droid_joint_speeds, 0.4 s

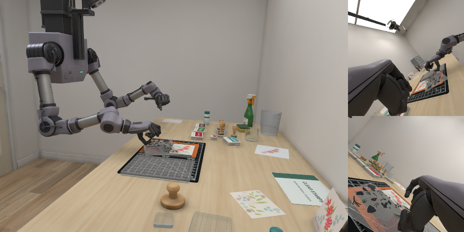R joints 5 9 104 35 -37 -25, 601 -245 58, 59 20 -78, 74 24 62, 17, tips 15 24 109, 23 69 110, 5 44 75, -11 40 66, -27 38 60. L joints 18 13 103 81 -70 -53, 560 114 142, 30 -64 -71, -31 64 -71, 0, tips 21 -44 81, 20 -46 124, 5 -44 75, -11 -40 66, -27 -38 60. Torso joints 591. Base. Camera 829 -1305 400, -13 97 -20, 99 14 3

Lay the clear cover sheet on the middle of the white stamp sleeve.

[0.09, -0.05, -0.19, 0.15, 0.17, -0.20, 0.82, 0.000, 0.000, 0.000, 0.000, 0.000, 0.000, 0.000, 0.000, 0.000, 0.000, 0.000, 0.000, 0.000, 0.000, 0.000, 0.00, 0.00, 0.00, 0.00, 0.00, 0.00, 1.00, 0.000, 0.000, 0.000, 0.000, 0.000, 0.000, 0.000, 0.000, 0.000, 0.000, 0.000, 0.000, 0.000, 0.000, 0.000, 0.000, 0.000, 0.000, 0.000]
